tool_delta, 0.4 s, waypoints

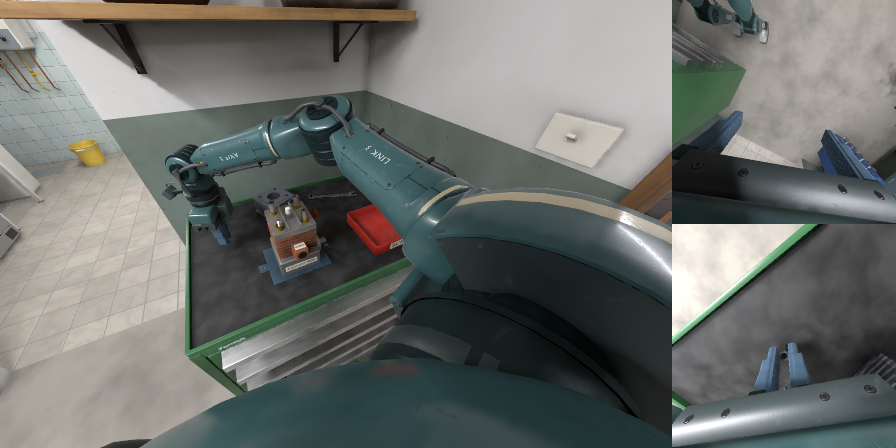R -292 418 414, 0 100 0, -9 0 100, 14. L -520 188 -157, 0 100 0, -70 0 -72, 110. Base. Head -46 42. Camera 463, 0 67 74, 100 0 0

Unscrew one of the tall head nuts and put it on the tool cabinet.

R502501522500501505494 L501500500 B500500500 E500500
